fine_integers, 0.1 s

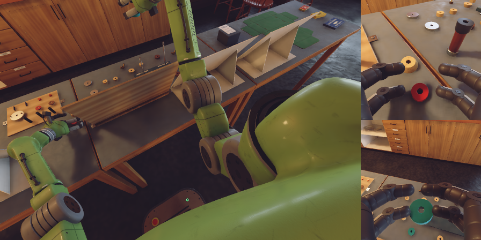R 750 -213 1209, 82 27 -50, 31 -95 0, 8, tips 18 -16 128, 18 8 127, -18 24 130, -18 -23 130. L 726 215 827, 72 -47 -50, -55 -84 0, 44, tips 18 30 131, 18 -29 130, -18 -30 130, -18 30 131. Base. Camera 94 -35 1461, 46 -27 -85, -51 -86 0
74994,-21341,120870,-25603,-4070,-14794,784,1843,-1551,12785,1842,834,12677,-1842,2368,13018,-1842,-2349,13028,72556,21457,82748,23964,-7092,13771,4362,1842,3043,13097,1842,-2919,13048,-1842,-2996,13048,-1842,3015,13067,0,0,0

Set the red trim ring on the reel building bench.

74968,-21347,120886,-25601,-4068,-14795,758,1843,-1566,12825,1842,766,12637,-1842,1471,12701,-1842,-1468,12634,72489,21613,85475,24087,-6895,13826,4626,1842,3096,13107,1842,-3102,13064,-1842,-3176,13062,-1842,3080,13045,0,-1,1
